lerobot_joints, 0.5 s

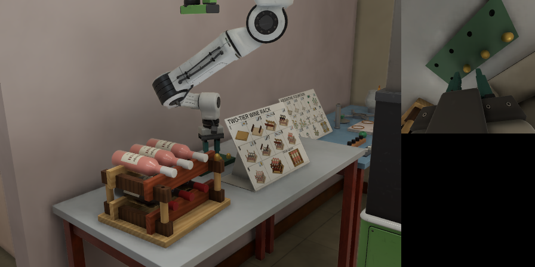R joints -30 59 107 88 -58 -74 -37, 709 -179 68, 0 -1 -100, -50 -87 1, 37. Torso joints 600. Base. Camera -347 1034 619, 65 -71 -27, -74 -67 -3
{"j1.pos": -29.8, "j2.pos": 58.6, "j3.pos": 106.6, "j4.pos": 87.8, "j5.pos": -58.0, "j6.pos": -74.2, "j7.pos": -37.0, "grip.pos": 39, "t1.pos": 599.6, "forward.pos": 0.0, "left.pos": 0.0, "turn_left.pos": 0.0}

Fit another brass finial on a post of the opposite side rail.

{"j1.pos": -29.2, "j2.pos": 57.4, "j3.pos": 107.1, "j4.pos": 84.7, "j5.pos": -57.6, "j6.pos": -72.2, "j7.pos": -35.0, "grip.pos": 39, "t1.pos": 599.3, "forward.pos": 0.0, "left.pos": 0.1, "turn_left.pos": 0.0}
